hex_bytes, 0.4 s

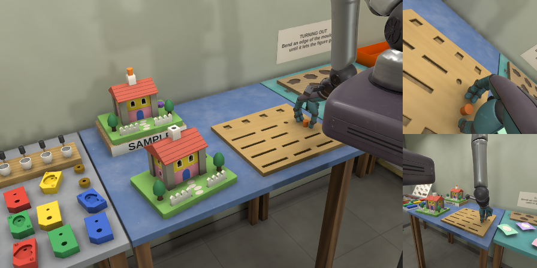R 328 652 1119, 0 100 0, -47 0 89, 38, tips 15 20 124, 23 73 126, 6 73 125, -10 40 66, -22 39 59. Base. Camera 671, -2 52 85, 100 4 0

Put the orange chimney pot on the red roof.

8167FB8068008008009A7800800800800800800800800800800800800800800800800800800
